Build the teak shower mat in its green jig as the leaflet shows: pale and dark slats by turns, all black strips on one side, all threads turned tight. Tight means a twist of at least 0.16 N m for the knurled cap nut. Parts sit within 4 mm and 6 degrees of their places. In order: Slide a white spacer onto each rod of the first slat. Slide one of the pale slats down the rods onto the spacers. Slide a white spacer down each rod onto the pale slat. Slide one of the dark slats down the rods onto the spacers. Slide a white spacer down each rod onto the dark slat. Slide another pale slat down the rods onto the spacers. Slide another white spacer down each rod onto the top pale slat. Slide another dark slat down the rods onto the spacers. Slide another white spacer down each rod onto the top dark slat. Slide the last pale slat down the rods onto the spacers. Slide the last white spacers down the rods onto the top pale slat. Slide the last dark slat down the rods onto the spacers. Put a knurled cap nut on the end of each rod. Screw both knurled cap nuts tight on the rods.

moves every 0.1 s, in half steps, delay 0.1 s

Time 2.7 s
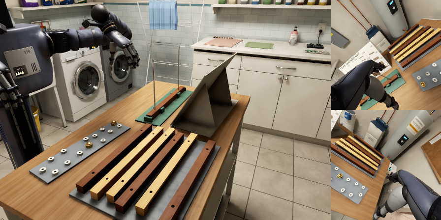C527 R390564401500600500586500450096t515488623i521606624m504606625r487607622l472604602e309548369 L455569496500600500413500550096t515512623i521394624m504394625r487393622l472396602e445552583

hold
R500494500 L500494500
R500482500e500482500 L500482500e500482500
R500464500e500464500 L500466500e500466500
R498452501e502456499 L498452501e500456500
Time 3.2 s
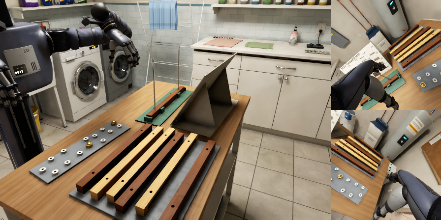C527 R390560400500600500586500450096t515488623i521606624m504606625r487607622l472604602e309544369 L456565496500600500413500550096t515512623i521394624m504394625r487393622l472396602e445548582

R498448501e504454500 L498446501e501452497
R500450500e502454499 L500450500e501454497
R500456500e500454500 L500456500e500456500
R500462500e498458501 L500462500e499458503
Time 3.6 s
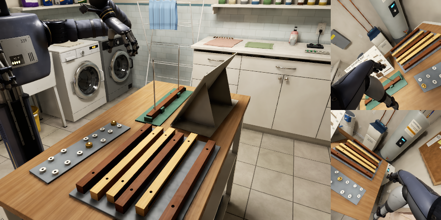C527 R390549401500600500586500450096t515488623i521606624m504606625r487607622l472604602e309534369 L455553496500600500413500550096t515512623i521394624m504394625r487393622l472396602e445538582

R500472500e496466500 L500472500e499466503
Re496480500 Le499482503
R500498500 L500498500
hold
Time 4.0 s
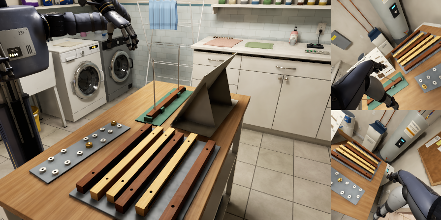C527 R390546401500600500586500450096t515488623i521606624m504606625r487607622l472604602e308529369 L455550496500600500413500550096t515512623i521394624m504394625r487393622l472396602e445533583

hold
hold
hold
B500500504
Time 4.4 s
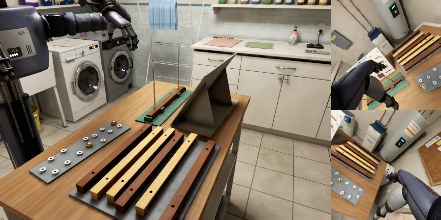C527 R390545401500600500586500450096t515488623i521606624m504606625r487607622l472604602e309529369 L455550496500600500413500550096t515512623i521394624m504394625r487393622l472396602e445533583

B500500510
B500500518
B500500525
B500500532
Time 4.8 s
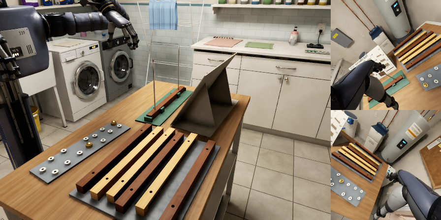C527 R395545404500600500589500454096t515488623i521606624m504606625r487607622l472604602e315529368 L456550503500600500411500546096t515512623i521394624m504394625r487393622l472396602e441533588

B500500539
R501500502 L499500503 B500500545
B500500551
B500500556
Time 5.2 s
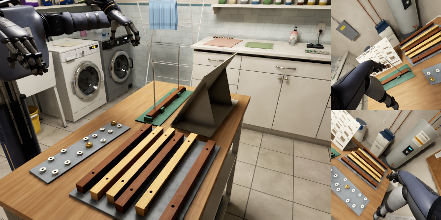C527 R409545414500600500594500467096t515488623i521606624m504606625r487607622l472604602e335529368 L455550520500600500406500533096t515512623i521394624m504394625r487393622l472396602e429533603

R501498502 L501498502 B500500562
B500500566
L499500503 B500500570
B500500573
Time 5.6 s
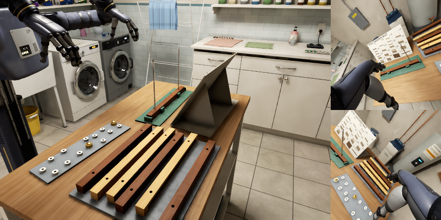C527 R426545433500600500599500486096t515488623i521606624m504606625r487607622l472604602e363529372 L450550546500600500401500514096t515512623i521394624m504394625r487393622l472396602e408533622

R499500503 B500500577
B500500579
B500500581
B500500582
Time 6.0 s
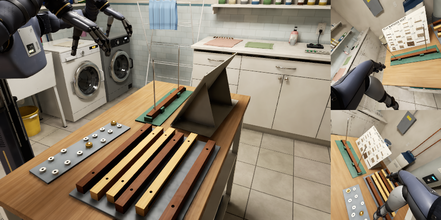C527 R441545459500600500599500510096t515488623i521606624m504606625r487607622l472604602e395529385 L437550575500600500401500489096t515512623i521394624m504394625r487393622l472396602e378533639

B500500582
B500500582
B500500581
B500500580
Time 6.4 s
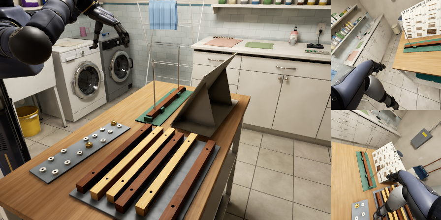C527 R450545490500600500594500535096t515488623i521606624m504606625r487607622l472604602e424529406 L417550601500600500406500465096t515512623i521394624m504394625r487393622l472396602e343533647

B500500577
B500500575
B500500571
B500500567
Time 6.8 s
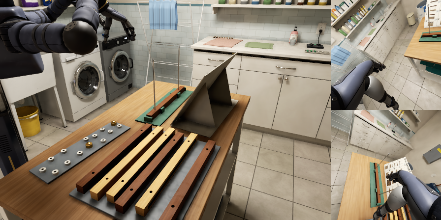C527 R451545519500600500583500556096t515488623i521606624m504606625r487607622l472604602e445529432 L393550619500600500417500444096t515512623i521394624m504394625r487393622l472396602e311533647

B500500562
R501500497 B500500558
B500500552
B500500546
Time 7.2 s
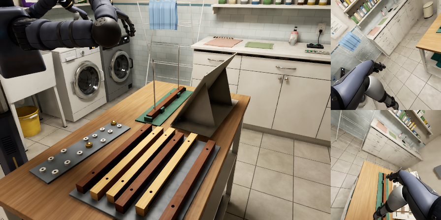C527 R447545541500600500572500570096t515488623i521606624m504606625r487607622l472604602e457529454 L372550629500600500429500430096t515512623i521394624m504394625r487393622l472396602e286533642

B500500540
L502498499 B500500533
B500500526
R501500497 B500500519
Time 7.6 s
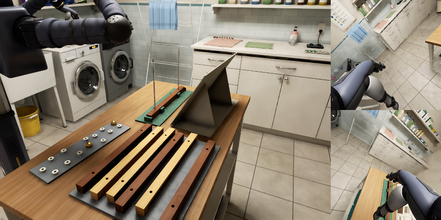C527 R443545553500600500564500577096t515488623i521606624m504606625r487607622l472604602e462529468 L359550634500600500436500423096t515512623i521394624m504394625r487393622l472396602e272533637

L501500497 B500500513
R501500497 L504500498
B507500499
B521500493
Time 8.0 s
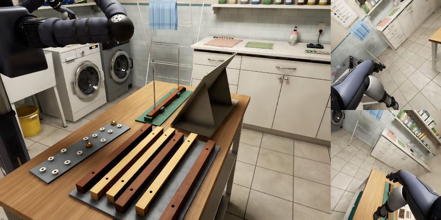C527 R442545556500600500562500578096t515488623i521606624m504606625r487607622l472604602e463529472 L357550634500600500438500421096t515512623i521394624m504394625r487393622l472396602e271533637

B536500489
B547499486
B553499485
L503502503 B554499486
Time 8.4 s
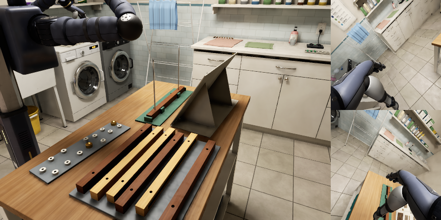C527 R457546567500600500565500576096t515488623i521606624m504606625r487607622l472604602e474529481 L375550649500600500435500424096t515512623i521394624m504394625r487393622l472396602e288533654

B551499487
R495496493 B543500488
B530500492
B515500495
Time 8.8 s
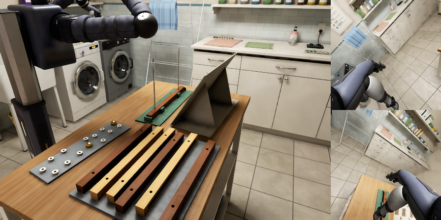C527 R472546578500600500568501574096t515488623i521606624m504606625r487607622l472604602e485529491 L392550662500600499433499426096t515512623i521394624m504394625r487393622l472396602e305533670

B504500495
B499500490
B499500480
L504500498 B500500470
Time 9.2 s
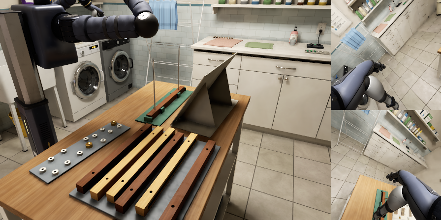C527 R472545573500600500570500571096t515488623i521606624m504606625r487607622l472604602e484529487 L395549660500600500430500428096t515512623i521394624m504394625r487393622l472396602e310533672

B500500460
R506502500 B500500452
B500500445
B500500439
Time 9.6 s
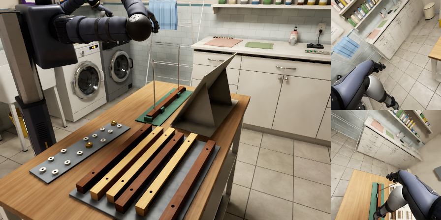C527 R477545556500600500580500561096t515488623i521606624m504606625r487607622l472604602e475529468 L413550653500600500421500439096t515512623i521394624m504394625r487393622l472396602e330533677

L499498498 B499500433
R500500500 B500500429
B500500425
L502500499 B500500422
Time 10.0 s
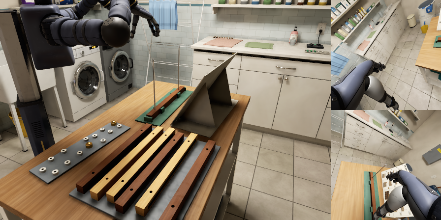C527 R477545529500600500591500542096t515488623i521606624m504606625r487607622l472604602e456529443 L437550637500600500409500458096t515512623i521394624m504394625r487393622l472396602e360533678

B500500421
B500500421
L497500499 B500500422
B500500424
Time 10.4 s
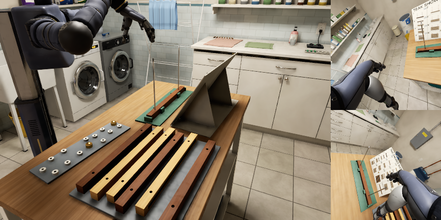C527 R471545498500600500598500519096t515488623i521606624m504606625r487607622l472604602e430529421 L458550614500600500402500481096t515512623i521394624m504394625r487393622l472396602e394533672

B500500428
B500500433
B500500439
B500500445
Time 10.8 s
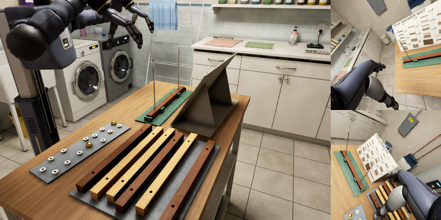C527 R460545475500600500600500498096t515488623i521606624m504606625r487607622l472604602e404529408 L471550590500600500400500502096t515512623i521394624m504394625r487393622l472396602e421533661

L499500503 B500500453
B500500461
R501500502 B500500470
B500500479
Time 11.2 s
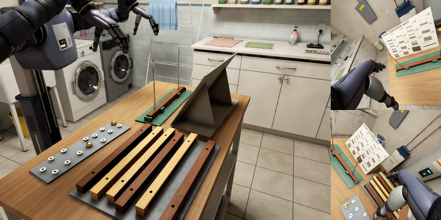C527 R451545462500600500599500485096t515488623i521606624m504606625r487607622l472604602e387529402 L477550575500600500401500514096t515512623i521394624m504394625r487393622l472396602e435533651

R502500504 L499500503 B500500488
L500500504
hold
hold
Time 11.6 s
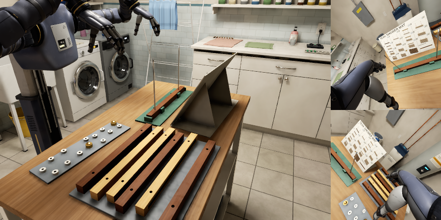C527 R449545460500600500599500483096t515488623i521606624m504606625r487607622l472604602e384529402 L477550573500600500401500517096t515512623i521394624m504394625r487393622l472396602e438533650

hold
hold
hold
Li499500500m500505500r500501500
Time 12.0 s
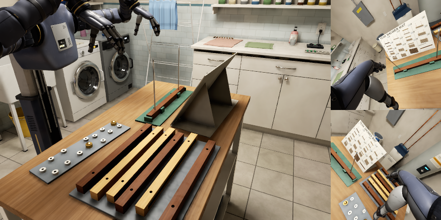C527 R449545460500600500599500483096t515488623i521606624m504606625r487607622l472604602e385529402 L477550573500600500401500517096t515512623i521394624m504394625r487393622l472396602e438533650

Li497500500m500529496r500518501l500505503
Li496500500m501553477r501548490l503533506
Li496500500m502552460r502562461l507560489
Li497500500m502530456r502543450l507557460
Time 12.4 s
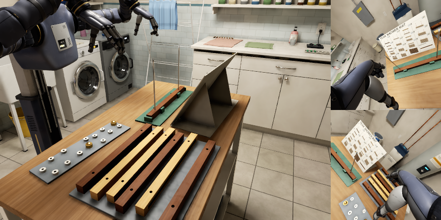C527 R449545460500600500599500483096t515488623i521606624m504606625r487607622l472604602e385529402 L477550573500600500401500516076t515512623i517395624m505446603r488443609l476432607e438533650

Lm501510472r501517458l502528455
Lm500501489l500505470
Lm500501497r500500494l500498489
Lr501500498
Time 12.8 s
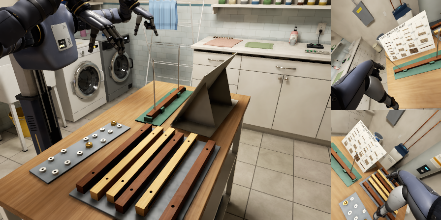C527 R449545460500600500599500483096t515488623i521606624m504606625r487607622l472604602e385529402 L477550573500600500401500516071t515512623i515396624m506456575r489460567l478461561e437533650

Ri499500500m500495500r500499500
Ri497500500m500471496r500482501l500495503 Lr500500499l501500499
Ri495500500m501447477r501452490l503467506
Rm502448460r502438461l507440489
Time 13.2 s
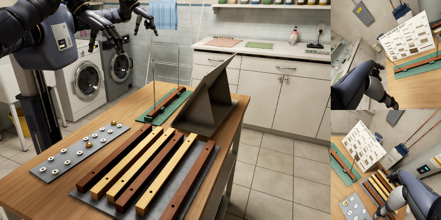C527 R449545460500600500599500483087t515488623i518605624m504574619r488583622l473593607e385529402 L477550573500600500401500517071t515512623i515396624m506457575r490460566l479461560e438533650

Ri497500500m502470456r502457450l507443460
Rm501490472l502472455
Rm500499489r501498481
Rm500499497l500502489
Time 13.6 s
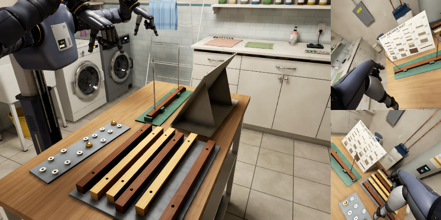C527 R449545460500600500599500483072t515488623i515605624m506544576r490540571l478539564e385529402 L477550573500600500401500517071t515512623i515396624m506457575r490460566l479461560e438533650

R501502502t500503501i500493502r500500495
R500510511502498499500t500511501i500485501
R500522522503494501500t500511501i500485498
R503542540505488502500t500511500i500489494
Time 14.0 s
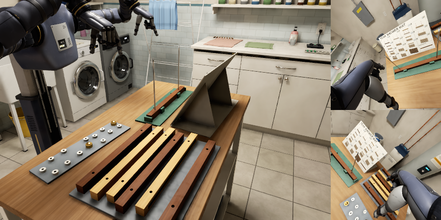C527 R450548462500600501599500485055t515497625i515590625m506543575r490540566l478539560e385530402 L477550573500600500401500517071t515512623i515396624m506457575r490460566l479461560e438533650

R504560557509484501500t500509496i501488483
R506570567511482500500t500511490i501489485
R505574571511480500500t501512483i501490490
R505574571509478501500t500510486
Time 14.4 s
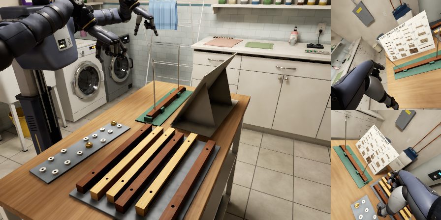C527 R451563477498600508600502499033t516512615i516576608m506543575r490540566l478539560e391536404 L477550573500600500401500516071t515512623i515396624m506457575r490460566l479461560e438533650

R505574571511480500500t500511492i500495500
R505574571511480500500t499504499i500495498m500500499r500500499l501500499
R505574571511480500500t500501500i500498500r501500500e532540521
R505574571511480500500t501503499r501500500
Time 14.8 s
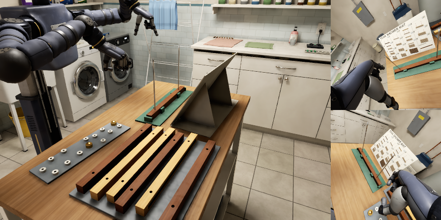C527 R452579493496599515599502515022t516519608i517570607m506543574r490540566l479539559e399545408 L477550573500600500401500516071t515512623i515396624m506457575r490460566l479461560e438533650

R505574571511480500500r500500501
R504566563511482500500t501505498i501494498r499500499
R504556552509486501500t500501500i500499500m500500501r499500500
R504540537506490500500i500501500
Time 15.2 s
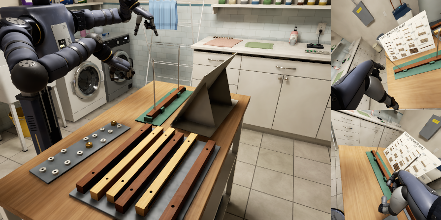C527 R453594507493597521596501529016t517524606i517567607m506543574r490540566l479539559e405556414 L477550573500600500401500517071t515512623i515396624m506457575r490460566l479461560e438533650

R501524523504494498500
R500510511
hold
R499500498500500500500
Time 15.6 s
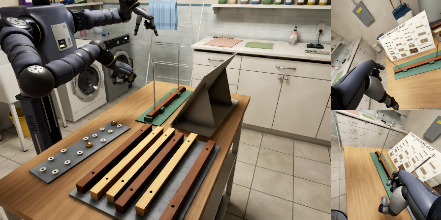C527 R453597511493597523595500531019t517523607i517570607m506543575r490540566l479539559e406558416 L477550573500600500401500517071t515512623i515396624m506457575r490460566l479461560e438533650

hold
hold
R500498500e496520506
Re488550513
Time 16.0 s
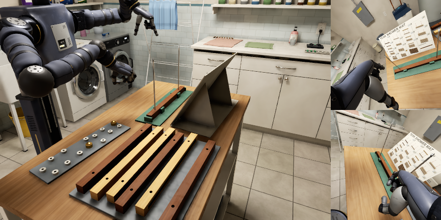C527 R453597511493597523595500531019t516523607i517570607m506543575r490540566l479539559e405560416 L477550573500600500401500517071t515512623i515396624m506457575r490460566l479461560e437533650

Re484566519
Re483570527
Re481572532
Re481570538
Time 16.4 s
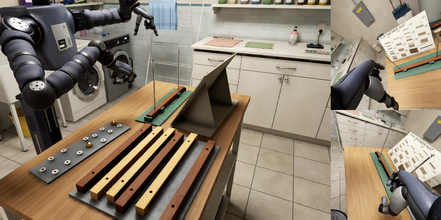C527 R453597511492597523595500531019t517523607i517570607m506543575r490540566l479539559e402575421 L477550573500600500401500517071t515512623i515396624m506457575r490460566l479461560e438533650

Re481570543
Re481570549
Re482568555
Re480566562
